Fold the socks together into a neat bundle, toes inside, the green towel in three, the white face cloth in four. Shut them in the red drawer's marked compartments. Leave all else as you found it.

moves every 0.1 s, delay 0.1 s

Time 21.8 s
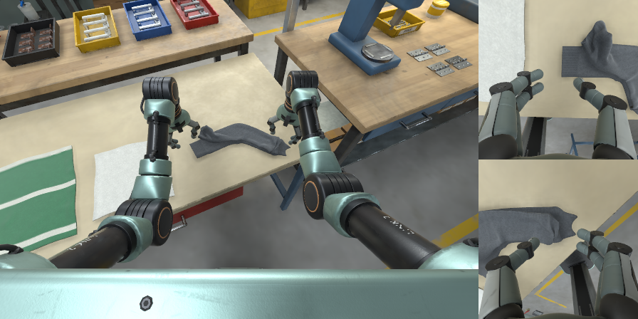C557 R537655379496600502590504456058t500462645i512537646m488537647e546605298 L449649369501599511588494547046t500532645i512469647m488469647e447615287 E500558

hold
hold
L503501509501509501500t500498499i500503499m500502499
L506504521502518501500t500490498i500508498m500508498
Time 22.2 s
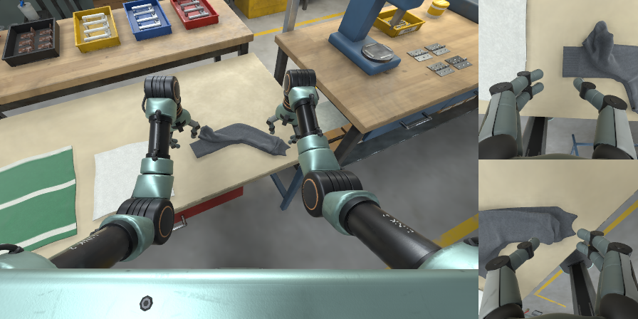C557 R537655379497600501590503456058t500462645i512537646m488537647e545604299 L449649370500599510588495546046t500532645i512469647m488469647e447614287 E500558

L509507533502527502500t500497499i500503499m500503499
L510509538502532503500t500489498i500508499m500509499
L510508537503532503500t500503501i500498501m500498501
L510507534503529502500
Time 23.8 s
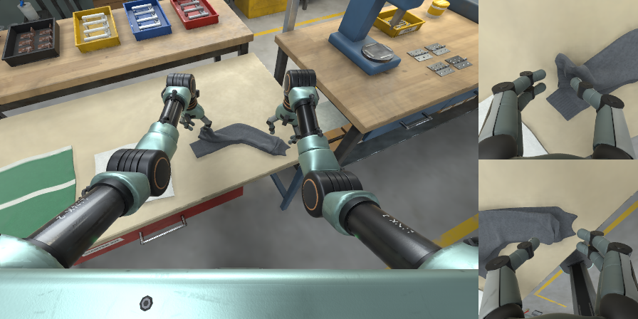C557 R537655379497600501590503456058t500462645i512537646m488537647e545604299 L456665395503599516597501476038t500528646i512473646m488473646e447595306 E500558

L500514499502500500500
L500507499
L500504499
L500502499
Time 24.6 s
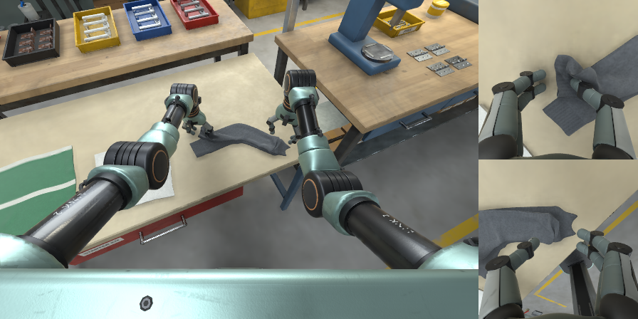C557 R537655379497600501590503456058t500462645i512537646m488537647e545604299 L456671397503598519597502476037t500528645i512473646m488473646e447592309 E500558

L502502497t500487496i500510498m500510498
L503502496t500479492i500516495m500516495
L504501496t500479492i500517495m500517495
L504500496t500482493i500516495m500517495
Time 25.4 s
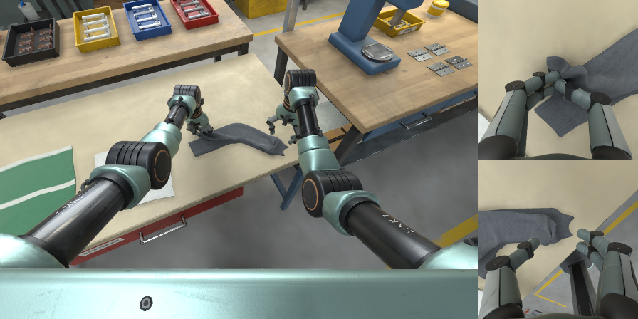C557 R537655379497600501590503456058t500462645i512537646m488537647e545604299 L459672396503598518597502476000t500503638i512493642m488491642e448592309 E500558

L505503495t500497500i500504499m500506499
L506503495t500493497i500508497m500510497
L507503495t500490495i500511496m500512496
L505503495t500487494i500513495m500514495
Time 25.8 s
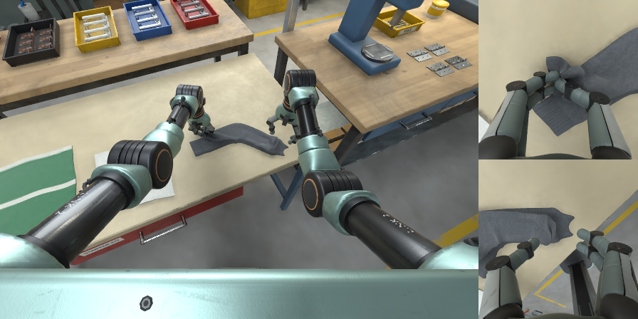C557 R537655379497600501590503456058t500462645i512537646m488537647e546604299 L460672396503598519597502476000t500503640i512494643m488491643e449591309 E500558

Lt500485491i500514493m500516493
L501503495t500484491i500514493m500517493
hold
Li500515492
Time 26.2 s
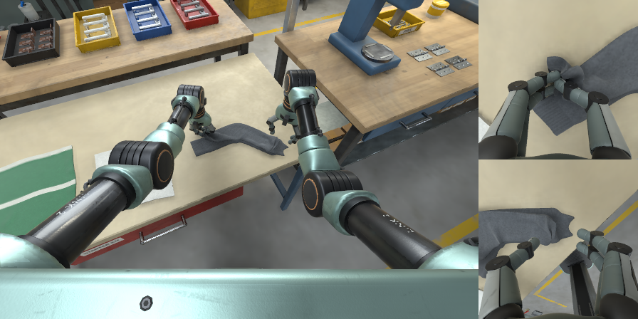C557 R537655379497600501590503456058t500462645i512537646m488537647e546604299 L461672396502598519597502476000t500503640i512495644m488492643e449591309 E500558

Lm500517493
hold
Lt500484490
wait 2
L499494494499499499500
L497486492500497498500
L496484490500493497500m500517492
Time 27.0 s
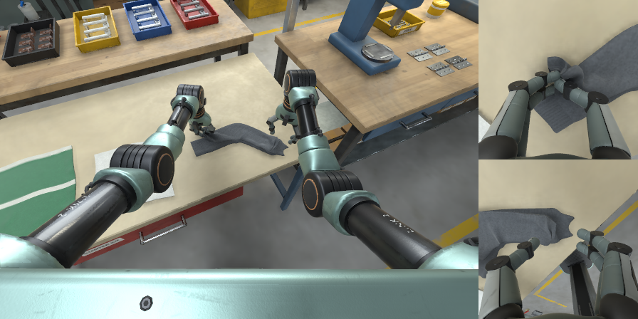C557 R537655379497600501590503456058t500462645i512537646m488537647e545604299 L461671395503598518597501477000t500503640i512495644m488493644e449593308 E500558

L497488487499490495500t500483490
R500499498 L499492487499487494500t500485492i500513494m500515493
L499494487499485493500t500490495i500509496m500511495
L500496487498484493500t500496499i500505498m500507498
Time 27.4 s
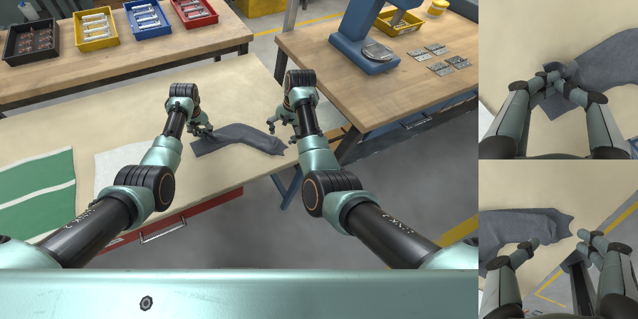C557 R537655379497600501590503456058t500462645i512537646m488537647e546604299 L460667391507598518600494492000t500502641i512495644m488493644e449602301 E500558

L500497487497484492500i500505498m500506498
L501497487497484492500
L500497487498484493500t500495498m500507497
L500497487497485494500i500506498
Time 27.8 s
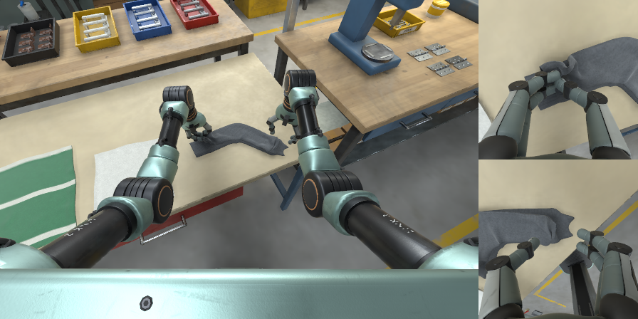C557 R537655379497600501590503456058t500462645i512537646m488537647e546604299 L460666385514598517597483515000t500503642i512495645m488493645e447607296 E500558

L500497489497487494500
L500497492498490495500m500508497
L500499493498493497500
Lt500494497i500506497
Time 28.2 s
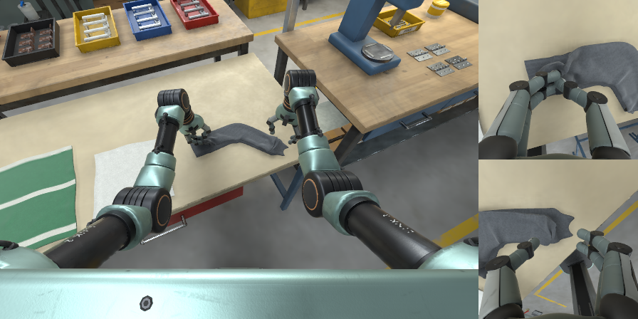C557 R537655379497600501590503456058t500462645i512537646m488537647e546604299 L461665382518597517592477532000t500503642i512495645m488493645e446611292 E500558

L500499498500499499500
hold
L500499499500500500500
hold
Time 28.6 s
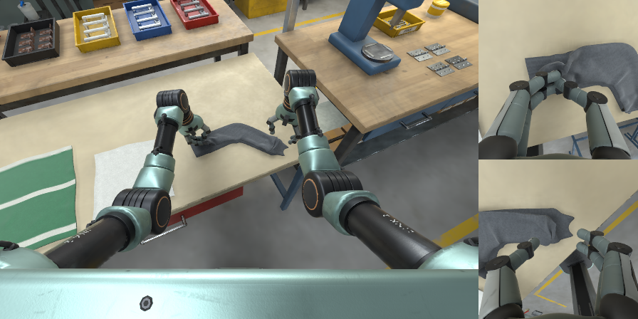C557 R537655379497600501590503456058t500462645i512537646m488537647e545604299 L460665381519597517591476534000t500503642i512495645m488493645e446611292 E500558

hold
hold
L496501495500497495500
L492504492499494490500
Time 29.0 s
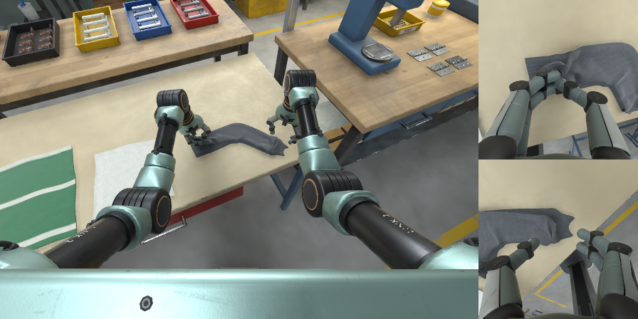C557 R537655379497600501590503456058t500462645i512537646m488537647e545604299 L461665381519597517591476534000t500503642i512495645m488493645e446611292 E500558

L489508489499492486500t500492497i500507497m500509496
L490508491500493486500t500494498i500506498m500508497
L492509493501496489500t500501499i500500499m500502498
L495506496502499493500t500513502i500489501m500491500
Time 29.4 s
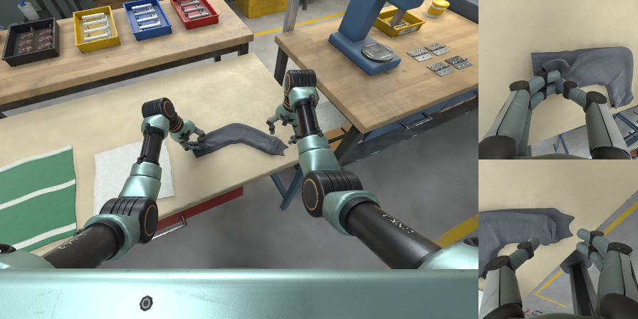C557 R537655379497600501590503456058t500462645i512537646m488537647e546604299 L457668378535592519581461543000t500503643i512495645m488493646e439615288 E500558

L497504497502500496500t500521503i500482502m500484501
L497501497t500519503i500483502m500484501
L497499497i500489501m500490501
L496500496i500491501m500494501
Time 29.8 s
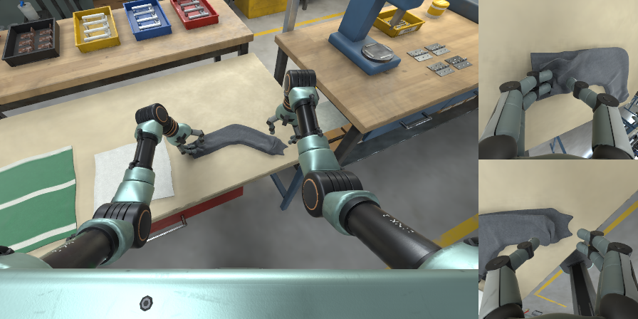C557 R537655379497600501590503456058t500462645i512537646m488537647e545604299 L456670377539590521579456543025t500523645i512482646m488480646e435616285 E500558

L495501496i500492501m500496501
L494500495i500492501m500496501
L488498492
L482495489i500493501
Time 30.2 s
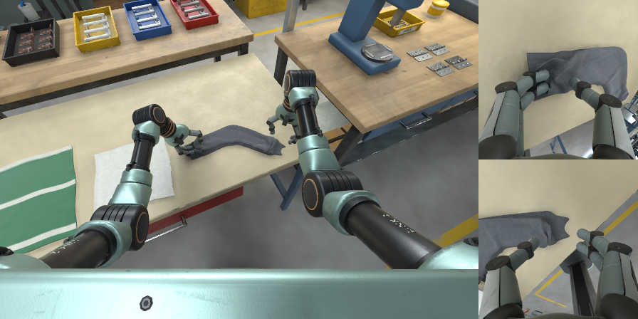C557 R537655379497600501590503456058t500462645i512537646m488537647e545604299 L454669376539590521579456543031t500525645i512478646m488477647e433617284 E500558

L481485489i500494501m500497500
L485474491500500501500t500504500i500491501m500495500
L493466492499500506500t500507500m500494499
L499467493497499511500i500497500m500496500
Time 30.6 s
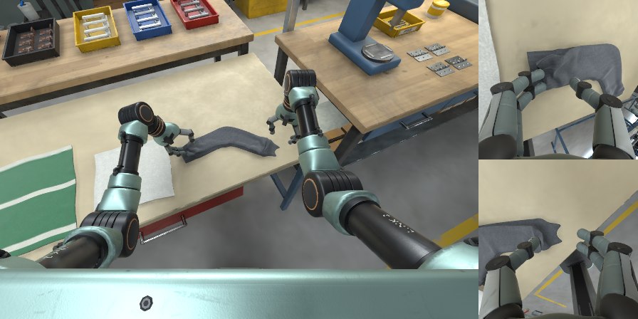C557 R537655379497600501590503456058t500462645i512537646m488537647e546604299 L447662372538590521579457543039t500527646i512469647m488472647e429618281 E500558

L504474494495499515500i500501500
L505482494495499517500
L505487494495500517500
L504490494495500516500
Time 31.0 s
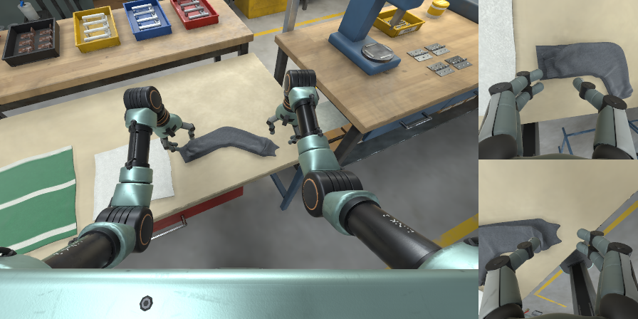C557 R537655379497600501590503456058t500462645i512537646m488537647e545604299 L447653370518597515586477546046t500532645i512469647m488469647e436617283 E500558

L504492495496499513500
L503494496498499509500
L502496497499500505500
hold
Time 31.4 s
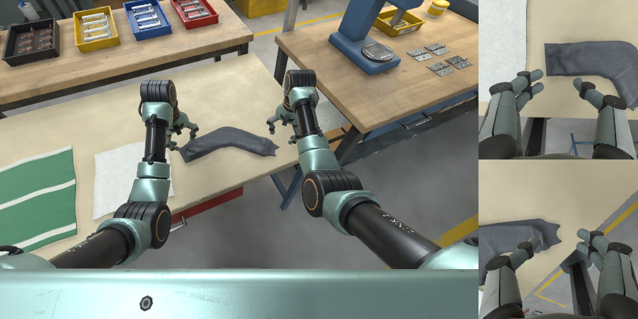C557 R537655379497600501590503456058t500462645i512537646m488537647e545604299 L448650368502599511588493547046t500532645i512469647m488469647e445616285 E500558

hold
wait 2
B500500501
B497502509
B492505520
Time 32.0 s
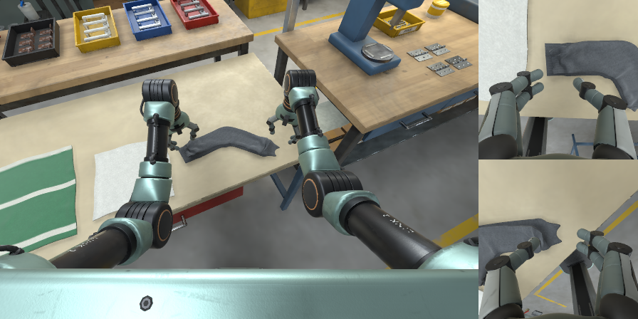C557 R537655379497600501590503456058t500462645i512537646m488537647e545604299 L448650368501599511588494547046t500532645i512469647m488469647e447615286 E500558

L498499498500500500500 B490506525
B493504518
hold
hold
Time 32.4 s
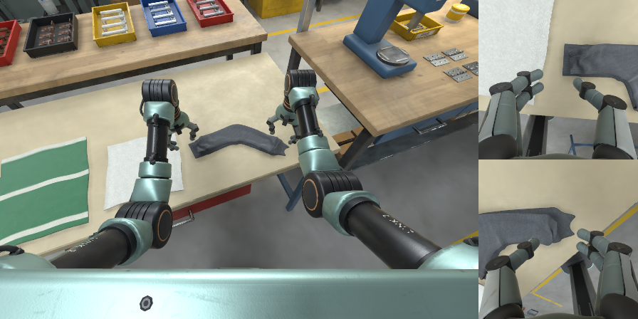C557 R537655379497600501590503456058t500462645i512537646m488537647e546604300 L448650368501599511588494547046t500532645i512469647m488469647e447615286 E500558

R504502502500500500500
hold
hold
hold
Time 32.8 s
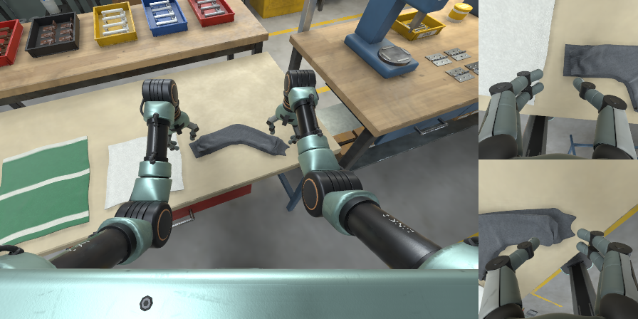C557 R537656379497600501590503456058t500462645i512537646m488537647e545604298 L448650368501599510588495547046t500532645i512469647m488469647e446615285 E500558

hold
hold
R501499500
hold
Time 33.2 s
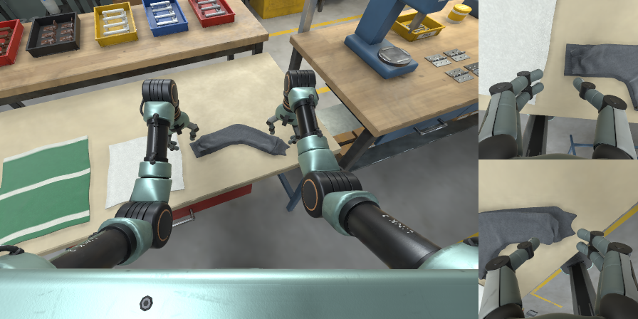C557 R537655379497600501590503456058t500462645i512537646m488537647e545604299 L448650368501599510588494547046t500532645i512469647m488469647e447615286 E500558

R500502498
R500513498
R501525498
R502531498
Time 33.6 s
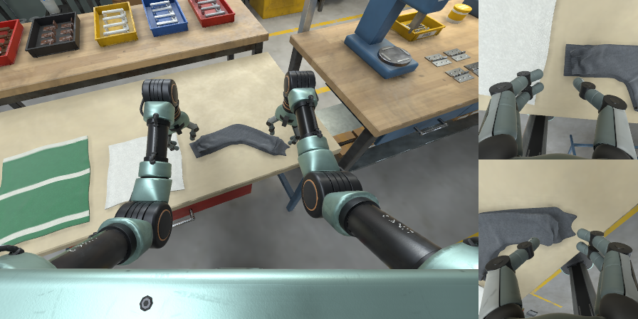C557 R537657379497600501590503456058t500462645i512537646m488537647e546604299 L448650368501599510588494547046t500532645i512469647m488469647e447615286 E500558

R502529498
R501523498
R500514499
R500507499
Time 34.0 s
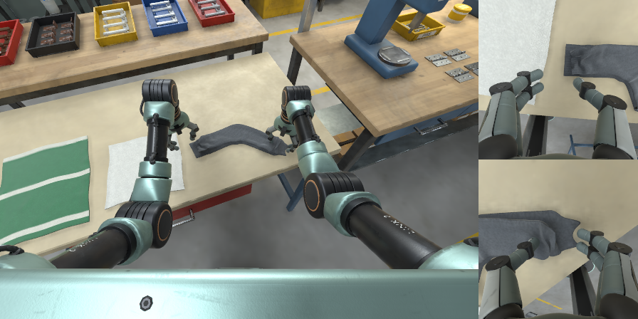C557 R538669379497600501590503456058t500462645i512537646m488537647e546605299 L448650368501599510588494547046t500532645i512469647m488469647e446615285 E500558

R500504499
R500503499
R500503499
R500504498
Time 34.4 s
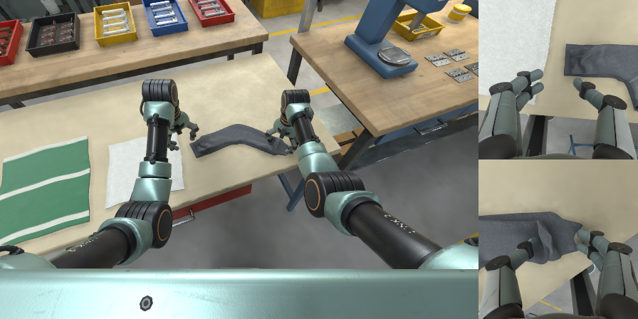C557 R538672379497600501590503456058t500462645i512537646m488537646e547604299 L448650368501599510588494547046t500532645i512469647m488469647e446615286 E500558

Rt500501500i500499500m500499500
R498503499t500508499i500494499m500494499
R497503500t500516497i500488498m500488498
R497503500t500525494i500481497m500481497
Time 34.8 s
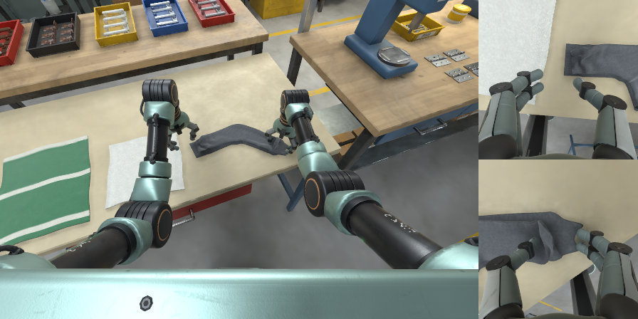C557 R537672380497600502590503456052t500465645i512534646m488535646e547604300 L448650368501599510588494547046t500532645i512469647m488469647e446615286 E500558

R498502499t500523494i500482497m500482497
R497501499t500518495i500484497m500484497
R497500500t500489505i500505503m500504503
R497500500t500482508m500510504
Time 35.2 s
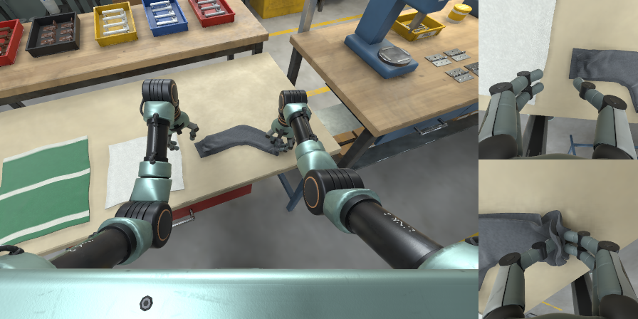C557 R536673380497600501590503456008t500490639i512515643m488515643e546603300 L448650368501599510588494547046t500532645i512469647m488469647e446615286 E500558

R496501500i500507503m500509504
R496504499t500488505i500503502m500505503
R496505500t500498502i500497501m500497501
R496505500t500504499i500496499m500496499
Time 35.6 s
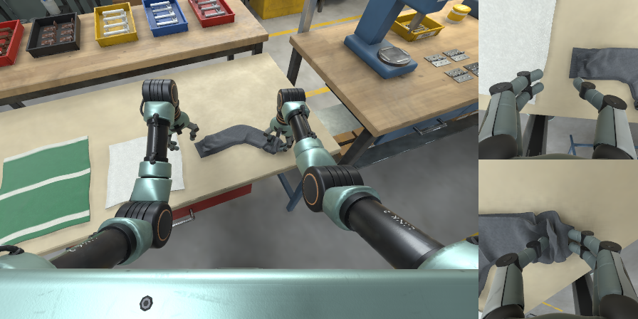C557 R534672382497600502590504456031t500476646i512523647m488524647e545602302 L448650368501599510588494547046t500532645i512469647m488469647e446615286 E500558

R495504500t500514495i500490496m500488496
R495503500t500521491i500484494m500482494
R496502499t500519492i500485495m500484495
R496500499t500517493i500486495m500485495
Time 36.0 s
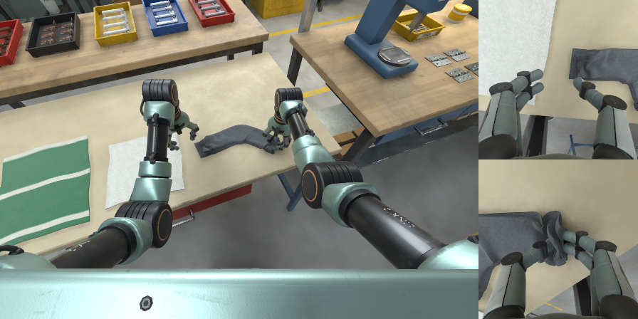C557 R533673382497600501590503456002t500492640i512511643m488512643e545600302 L448650368501599510588494547046t500532645i512469647m488469647e447615286 E500558

R495499500t500491505i500506503m500505503
R494500501t500501501i500497500m500497500
R494501501t500512495i500488496m500487495
Rt500519490i500482492m500482492
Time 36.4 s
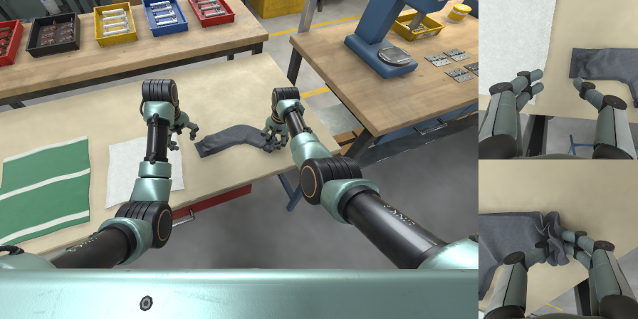C557 R530672383497600501590503456002t500493641i512512644m488512645e544598304 L448650368501599510588494547046t500532645i512469647m488469647e446615286 E500558

R499502499i500482492m500482492
hold
hold
R500503498t500517490
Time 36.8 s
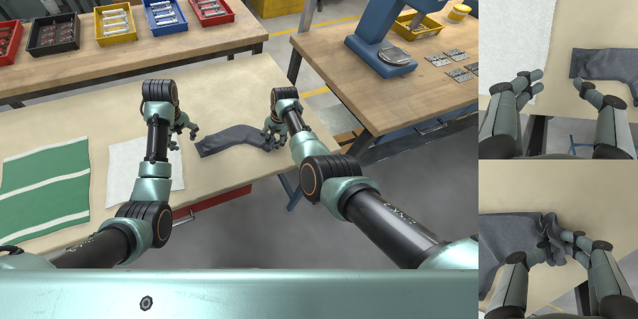C557 R530672383497600502590503456000t500494641i512510644m488510644e543597305 L448650368501599510588494547046t500532645i512469647m488469647e446615286 E500558

hold
hold
hold
R495490500
R488478503500499501500
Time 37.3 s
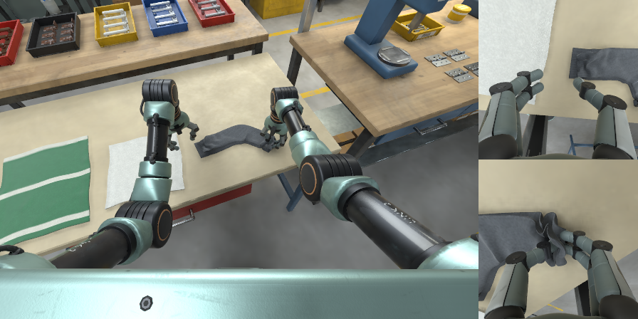C557 R530673383497600502590503456000t500494641i512510644m488510644e543597305 L448650368501599510588494547046t500532645i512469647m488469647e446615286 E500558

R480469508503495504500
R474468510505490508500
R470473511507487511500t500518490
R467481513509486514500
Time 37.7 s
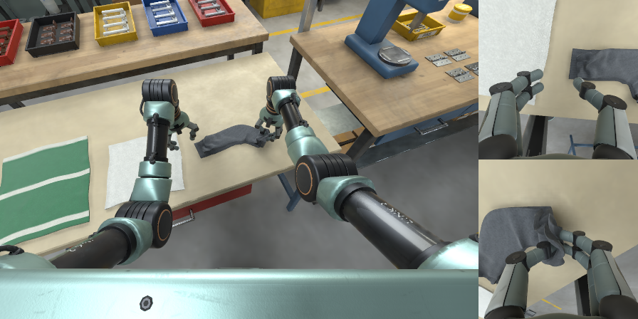C557 R522662386492600504592509463000t500494641i512510644m488510644e541596305 L448650368501599510588494547046t500532645i512469647m488469647e447615285 E500558

R467495511510486515500m500483492
R470507509511487515500i500483492
R474514506510490514500
R477516504510492513500i500483493
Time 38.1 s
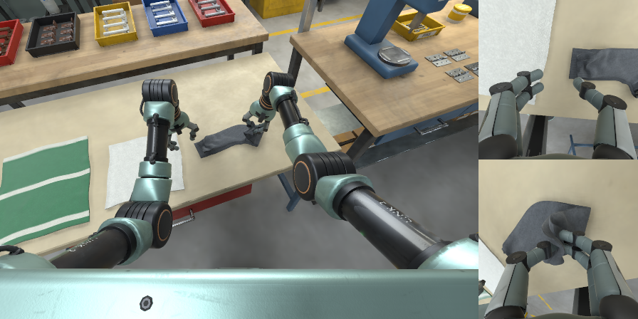C557 R508659391471595513594531484000t500494641i512510644m488509644e540596305 L448650368501599510588494547046t500532645i512469647m488469647e447615286 E500558

R484512502508494510500t500510495i500490496m500490496
R490508501506496507500t500493501i500505500m500505500
R495503500t500482504i500515502m500515502
Rt500480504i500516502m500516502
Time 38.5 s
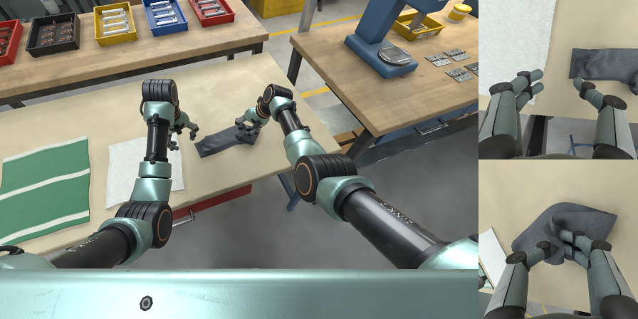C557 R501665393456587520589546496000t500493642i512510645m488510645e541596305 L448650368501599510588494547046t500532645i512469647m488469647e447615286 E500558

R500498498t500485503
Rt500494501i500505501m500505501
hold
R501498498
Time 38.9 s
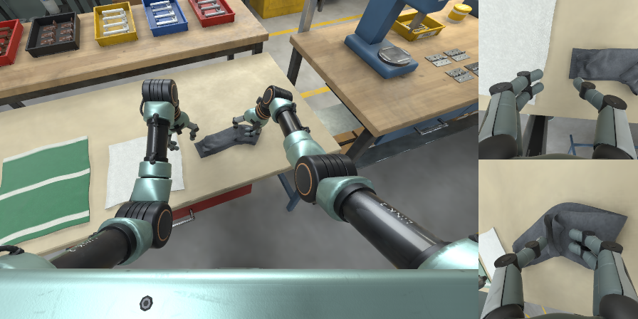C557 R500665394455587521588547497034t500474646i512525646m488525646e541596305 L448650368501599510588494547046t500532645i512469647m488469647e447615286 E500558

R501497498
R502495498
R506485496
R511474493501498500500 L501499499500501500500
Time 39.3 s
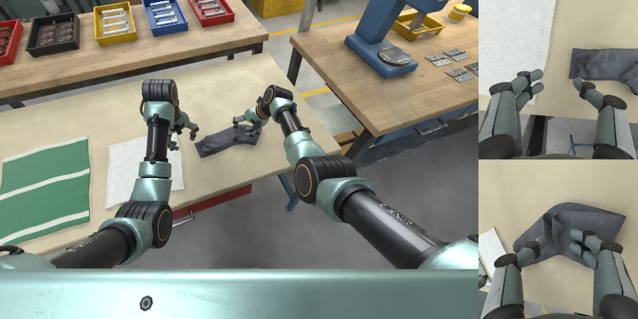C557 R500664393455587521588546497035t500473646i512525647m488525647e541597304 L448650368501599510588494547046t500532645i512469647m488469647e447615286 E500558

R517467490503493497500 L502499500500505500500
R520468488506485494500t500497500i500503500m500504500 L504500501500510501500
R520478488510474490500t500490500i500510500m500510500 L505500503500517502500
R520488488513465487500 L507501504499523502500
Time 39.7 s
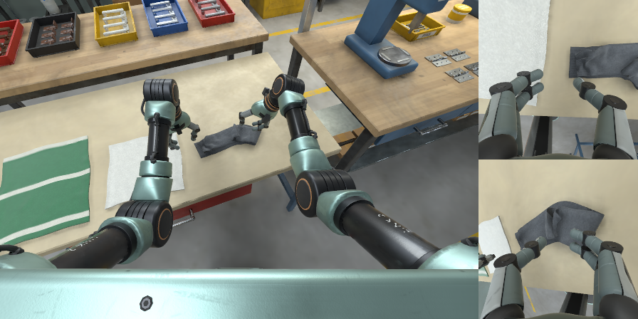C557 R508652390457588520590541513038t500472646i512527647m488527647e542603299 L449650369501600510592495538046t500532645i512469647m488469647e447615286 E500558

R518497489514461486500 L508501505499526502500
R517500490514459486500 L509502505499528502500
R516501490513458486500 L509501505499527502500
R515501489512458486500 L508501505499527502500
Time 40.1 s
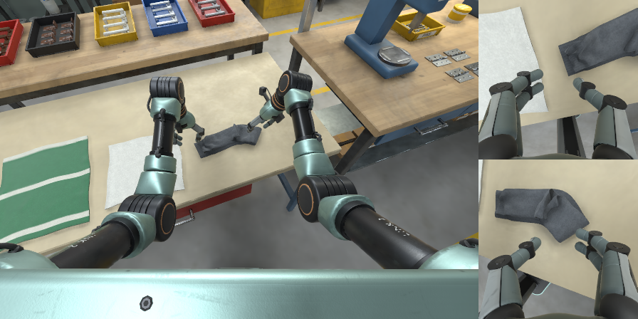C557 R515651386465592516573516566054t500464646i512535647m488535647e543605297 L452651371501600508600498501046t500532645i512469647m488469647e449613289 E500558

R515502489511458486500 L508501505500527501500
R515502489510457487500 L508501505500527501500
R516502490509457488500 L508501505500527501500
R517502490508456488500 L509501505499527501500
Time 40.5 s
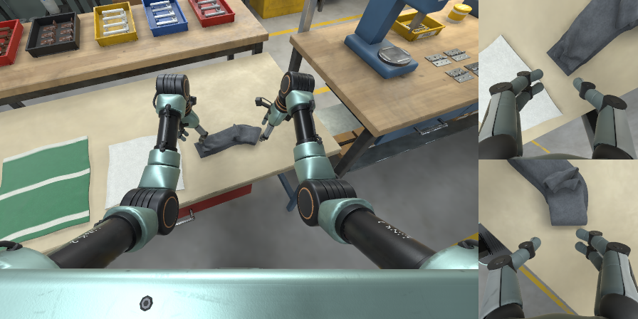C557 R522652381474596512522493597054t500464646i512535647m488535647e543607295 L456652374502600506593500464046t500532645i512469647m488469647e450611291 E500558

R516502490507456488500 L509501504499527501500
R515502489506455488500 L509501505500527501500
R515502490505456489500 L508502505500527501500
R515502489504456490500 L507501505500527501500
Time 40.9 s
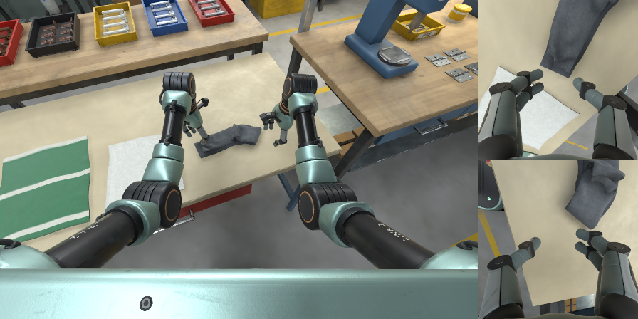C557 R528653378484598509460485591054t500464646i512535647m488535647e544608294 L459653376502600504573501431046t500532645i512469647m488469647e452608294 E500558

R516502489503454490500 L508501504499528500500
R516502489501455490500 L508501504499527500500
R515502490500456491500 L508501505500527500500
R515502490499456492500 L508501505500526500500
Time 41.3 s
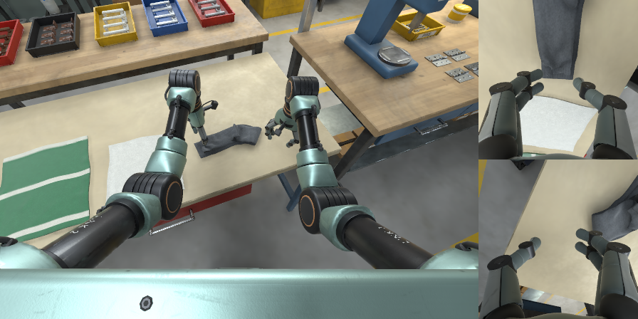C557 R535655374493600505413492548054t500464646i512535647m488535647e544610292 L462654378503600502541500409046t500532645i512469647m488469647e453604298 E500558

R514502491499459493500 L508501504500524500500
R512502492499464494500 L507500503500522500500
R509501493498472495500 L505500503500517500500
R507500495498480496500 L503500502500512500500
